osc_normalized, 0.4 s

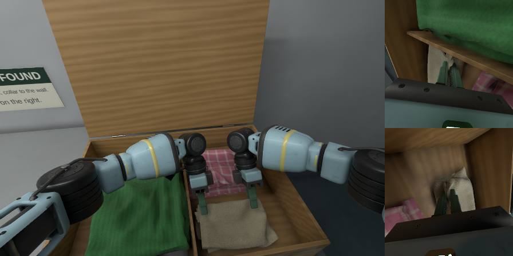R 433 -194 54, -57 -19 -80, -80 -6 59, 9. L 412 -35 55, -58 -19 -79, 80 4 -60, 7. Base. Head 0 40. Camera 152 0 604, 77 0 -64, 0 -100 0

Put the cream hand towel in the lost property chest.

[0.032, 0.005, -0.056, 0.001, 0.023, -0.001, 0.92, 0.034, 0.002, -0.057, 0.005, 0.021, 0.004, 0.92, 0.000, 0.000, 0.000, 0.000, 0.000]
